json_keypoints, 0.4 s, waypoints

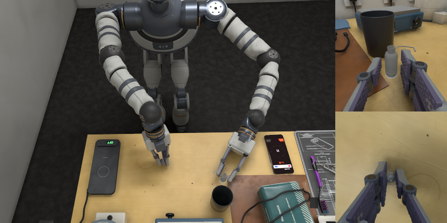R 622 1 27, 24 10 -97, 36 -93 0, 13. L 680 222 30, 82 -52 -25, -54 -84 -1, 31. Camera 1020 60 936, -55 -4 -83, 0 100 -4
{"right": {"points": [593.2, -10.8, 142.9, 616.3, 16.5, 27.1, 628.2, -14.7, 27.0]}, "left": {"points": [581.6, 284.3, 59.8, 666.0, 200.6, 29.4, 693.3, 243.4, 29.8]}}

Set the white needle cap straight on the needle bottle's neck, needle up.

{"right": {"points": [591.4, -11.7, 148.9, 614.9, 14.5, 33.1, 626.0, -14.5, 33.0]}, "left": {"points": [577.6, 278.8, 67.8, 666.5, 202.2, 37.6, 684.8, 230.9, 37.9]}}
